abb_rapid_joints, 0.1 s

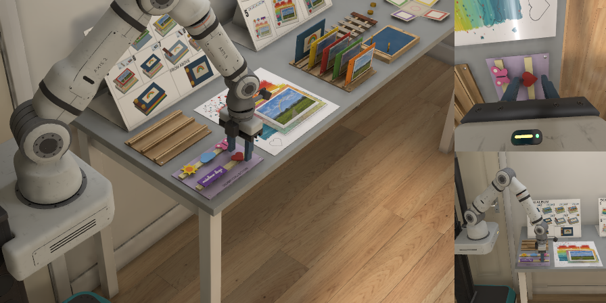R joints 19 40 111 0 30 -21, 532 -161 36, 0 0 -100, 5 -100 0, 46. Torso joints 508. Base. Camera -565 -1176 1286, 55 53 -64, 70 -71 1
MoveAbsJ [18.7,39.5,110.9,-0.1,29.7,-21.3], vmax, fine, tool0;
g_MoveTo 46.4;
Set_torso [507.8];
Set_base [0.0,0.0,0.0];

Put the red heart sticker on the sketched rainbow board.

MoveAbsJ [18.6,41.1,110.6,-0.1,28.4,-21.2], vmax, fine, tool0;
Set_base [0.1,0.0,0.0];
